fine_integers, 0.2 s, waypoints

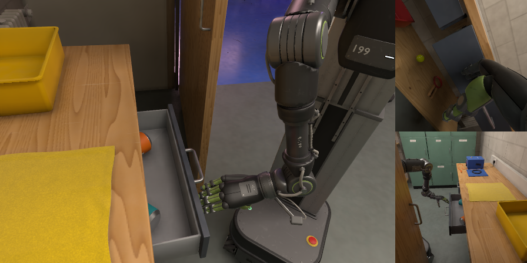R 428 -182 704, 2 -50 -87, 72 -59 36, 83, tips 16 -2 113, 25 98 110, 6 102 115, -11 103 109, -29 97 91. Camera 790 -69 1284, -66 -35 -66, -52 85 7
42822,-18188,70372,24265,10493,-2492,8350,1599,-205,11332,2476,9802,11040,604,10161,11458,-1121,10306,10947,-2917,9651,9145

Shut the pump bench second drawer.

46608,-21582,70017,24112,9626,-1231,8350,1620,-72,11335,2487,10028,10927,703,10279,11454,-1122,10266,10977,-2937,9650,9151
